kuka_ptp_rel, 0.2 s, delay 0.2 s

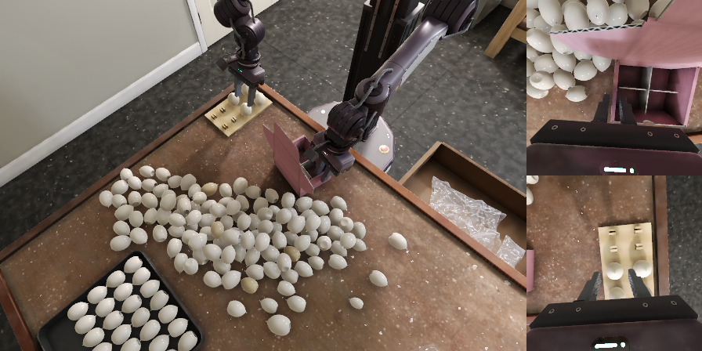R joints 33 39 -69 89 -47 -48 114, 451 -167 842, 26 -2 -97, -8 -100 0, 50. L joints 4 -1 -2 78 -5 -70 -9, 506 185 827, 20 -6 -98, -28 -96 0, 18. Torso joints 902. Base. Camera 879 381 1590, -31 -37 -88, -67 74 -7

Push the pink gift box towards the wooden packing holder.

L: PTP_REL {A1 -0.34, A2 -0.10, A3 0.24, A4 0.42, A5 -0.18, A6 0.33, A7 -0.08}
L: GRIP(9.7)
